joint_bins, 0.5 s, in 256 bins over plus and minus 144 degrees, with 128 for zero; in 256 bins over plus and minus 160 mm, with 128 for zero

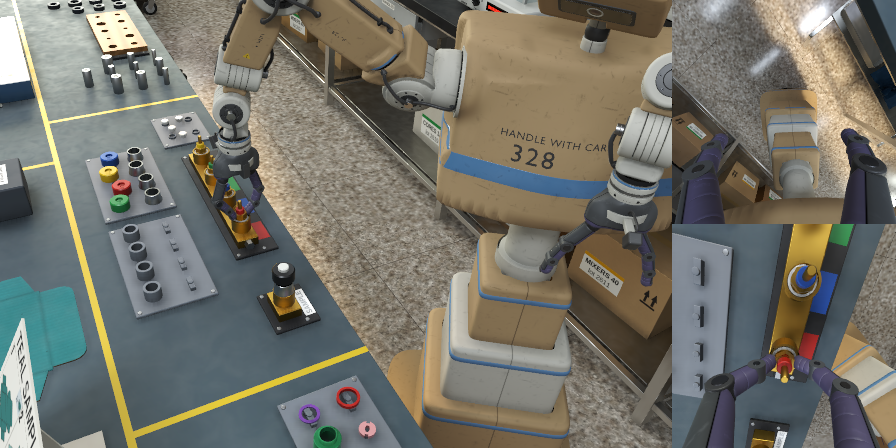R joints -25 141 -78 123 18 14 -31, 84 -590 63, 0 0 -100, -71 71 0, 17, tips 0 -16 145, 0 17 146. L joints 121 -2 -89 105 -81 29 -70, 282 31 192, 0 0 -100, 0 -100 0, 126, tips 0 75 146, 0 -74 147. Torso joints 501. Base. Camera 1032 -276 828, -77 -10 -63, -16 99 4

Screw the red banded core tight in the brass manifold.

134 127 129 128 121 128 182 4 128 128 128 128 128 128 128 128 128 128 128 128 128 255 128 128 128 128 128 128 129 128 128 128
